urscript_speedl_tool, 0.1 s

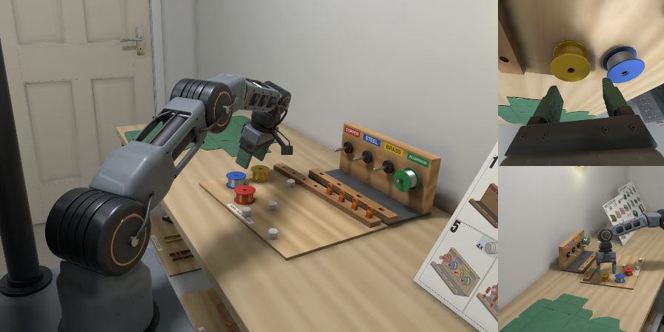R 14 449 1195, -28 94 19, -57 0 -82, 66. Base. Camera 1314, 1 37 93, 100 -2 0

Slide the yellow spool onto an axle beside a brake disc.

speedl(in_tool([0.040, -0.020, -0.020, 0.05, -0.01, 0.17]), a=5)
rq_move(75)
set_base([0.000, 0.000, 0.00])
